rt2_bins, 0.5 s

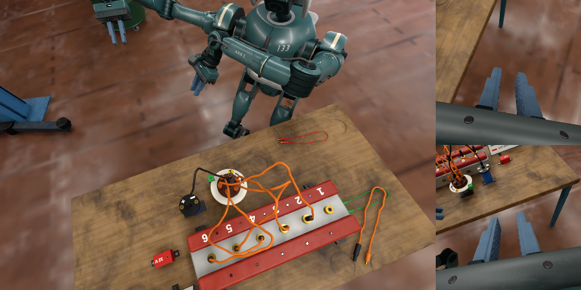R 412 -466 1228, 64 53 -56, 65 -76 2, 23. L 382 -180 1078, 51 -30 -81, -50 -86 0, 20. Base. Camera 784 215 1711, -34 -27 -90, -51 86 -7

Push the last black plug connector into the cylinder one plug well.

0 233 233 9 116 137 182 201 128 128 128 128 128 128 208 128 128 128
